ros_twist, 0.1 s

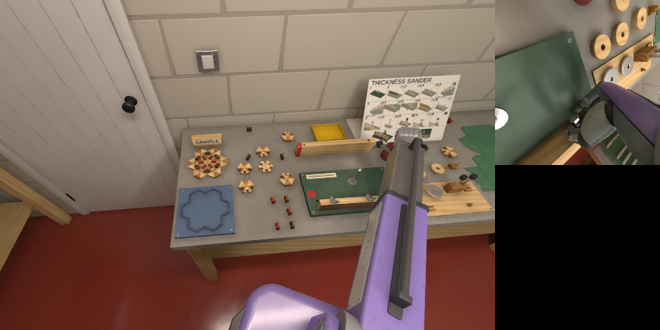R 645 -166 47, -70 25 -66, 32 -72 -61, 13, tips 15 25 122, 15 70 123, 6 36 87, -9 31 79, -18 33 70. Base. Camera 27 195 831, 57 20 -80, 33 -94 0

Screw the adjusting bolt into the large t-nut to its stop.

twist: {linear: {x: -0.003, y: -0.009, z: 0.011}, angular: {x: 0.54, y: 0.28, z: 0.00}}
gripper: {position: 0.009}
thumb: {thumb_x: 0.000, thumb_y: 0.030, thumb_z: 0.000}
index: {index_x: 0.000, index_y: -0.030, index_z: 0.000}
middle: {middle_x: 0.000, middle_y: 0.000, middle_z: 0.000}
ring: {ring_x: 0.000, ring_y: 0.000, ring_z: 0.000}
little: {little_x: 0.000, little_y: 0.000, little_z: 0.000}
cmd_vel: {linear: {x: 0.000, y: 0.000}, angular: {z: 0.00}}
